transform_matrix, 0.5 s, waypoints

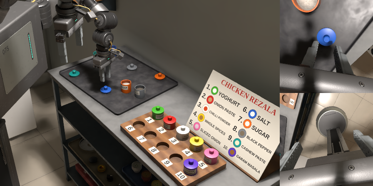R 316 25 497, 0 0 -100, 0 -100 0, 110. L 225 526 86, 0 0 -100, -31 -95 0, 34. Base. Camera 847 -1033 1110, -23 80 -56, 96 28 0
right matrix: 1.000 -0.001 -0.001 0.316 -0.001 -1.000 0.000 0.025 -0.001 0.000 -1.000 0.497; gripper: 0.110
left matrix: 0.951 -0.310 0.000 0.225 -0.310 -0.951 0.000 0.526 0.000 0.000 -1.000 0.086; gripper: 0.034
base: 0.000 0.000 0.000

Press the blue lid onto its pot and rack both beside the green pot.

right matrix: 1.000 -0.001 0.000 0.316 -0.001 -1.000 0.000 0.025 0.000 0.000 -1.000 0.498
left matrix: 0.951 -0.309 0.000 0.223 -0.309 -0.951 0.001 0.526 -0.001 -0.001 -1.000 0.030
